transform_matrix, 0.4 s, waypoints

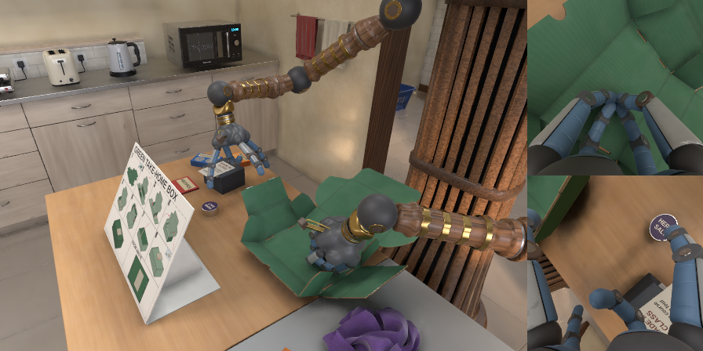R 621 -371 894, -2 36 -93, 7 -93 -36, 97, tips 0 -142 158, 117 0 176, 0 -26 113, -116 0 176. L 603 34 819, 4 -53 -85, 7 -84 53, 2, tips 0 13 179, 13 4 178, 2 -8 174, -9 2 177. Base. Camera 1097 553 1487, -46 -74 -50, -85 53 -1
right matrix: 0.997 0.074 -0.025 0.621 0.078 -0.931 0.357 -0.371 0.003 -0.358 -0.934 0.894; gripper: 0.097; thumb: 0.000 -0.142 0.158; index: 0.117 0.000 0.176; middle: 0.000 -0.026 0.113; ring: -0.116 0.000 0.176
left matrix: 0.996 0.071 0.045 0.603 0.084 -0.842 -0.532 0.034 0.000 0.534 -0.845 0.819; gripper: 0.002; thumb: 0.000 0.013 0.179; index: 0.013 0.004 0.178; middle: 0.002 -0.008 0.174; ring: -0.009 0.002 0.177
base: 0.000 0.000 0.000

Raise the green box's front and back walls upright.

right matrix: 0.997 0.074 -0.022 0.612 0.077 -0.945 0.318 -0.350 0.003 -0.318 -0.948 0.853; gripper: 0.096; thumb: 0.000 -0.141 0.158; index: 0.116 0.000 0.176
left matrix: 0.997 0.071 0.041 0.602 0.082 -0.847 -0.526 0.032 -0.002 0.527 -0.850 0.806; gripper: 0.000; thumb: 0.000 0.008 0.177; index: 0.010 0.002 0.177; middle: 0.004 -0.010 0.176; ring: -0.007 -0.004 0.177
